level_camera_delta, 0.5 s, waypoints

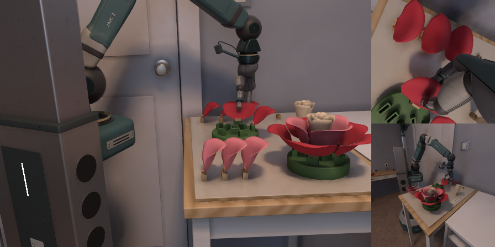R 157 247 1015, -24 80 -55, 32 60 73, 11, tips 15 29 124, 20 55 125, 4 55 124. Base. Camera 329, -1 27 96, 100 5 0

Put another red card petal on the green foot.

R543475564500546500515t500497500i501512500m500512501
